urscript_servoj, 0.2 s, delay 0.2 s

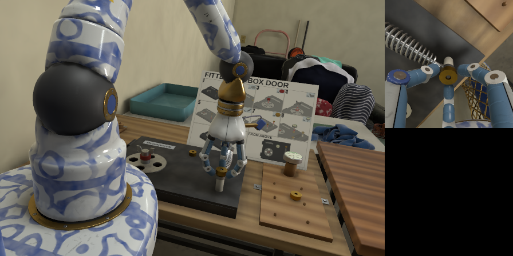R joints -6 27 -47 132 37 35 105, 335 -194 84, 1 0 -100, -100 -9 -1, 33, tips 0 -25 146, 20 12 146, -22 12 147. Torso joints 568. Camera -272 -256 414, 91 22 -35, 27 -96 9
servoj([-0.1113, 0.4791, -0.8289, 2.2954, 0.6478, 0.6045, 1.8355])
rq_move(196)
set_thumb([0.000, -0.025, 0.146])
set_index([0.020, 0.012, 0.146])
set_middle([-0.022, 0.012, 0.147])
set_torso([0.568])

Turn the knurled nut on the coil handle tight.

servoj([0.0717, 0.4074, -0.6099, 2.2955, 0.4523, 0.5471, 1.1094])
rq_move(189)
set_thumb([0.000, -0.026, 0.146])
set_index([0.022, 0.013, 0.147])
set_middle([-0.023, 0.013, 0.147])
